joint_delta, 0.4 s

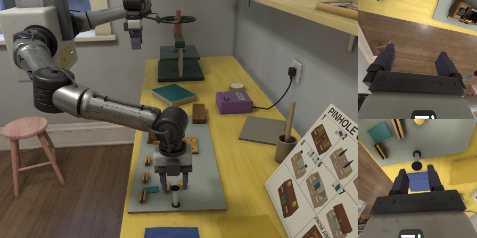R joints 78 66 -90 51 93 -79 -102, 517 -678 99, 0 0 -100, 100 -5 0, 44. L joints 99 17 -79 111 103 -99 97, 395 -10 322, 0 0 -100, 0 -100 0, 94. Torso joints 293. Base. Camera 507 -1302 607, 4 89 -46, 100 -6 -3

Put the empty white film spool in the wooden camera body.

R470488504484507526494500 B500500500
